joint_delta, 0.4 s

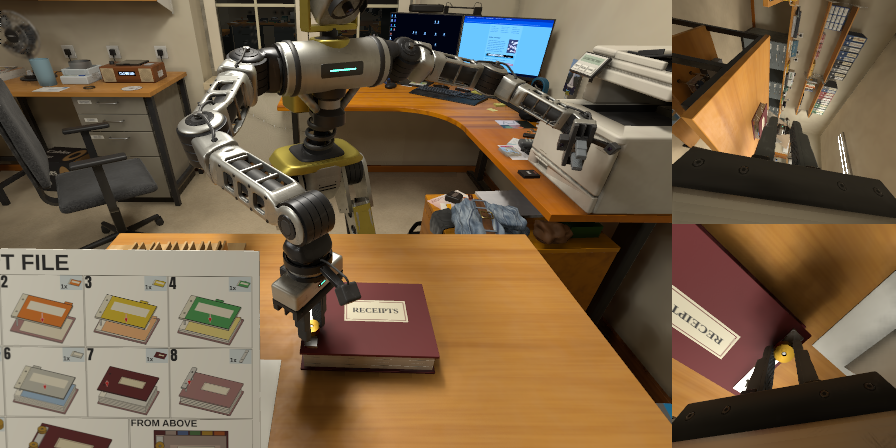R joints 76 34 -79 53 -101 85 -10, 581 -306 865, 0 0 -100, 46 -89 0, 26. L joints 47 74 -61 63 -4 66 -18, 516 417 988, 58 -80 -11, 3 -11 99, 19. Torso joints 404. Base. Camera 954 -458 1327, -74 39 -55, 46 89 1

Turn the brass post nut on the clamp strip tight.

R501500501500500501506515 L499501500501501500499500 B500500500
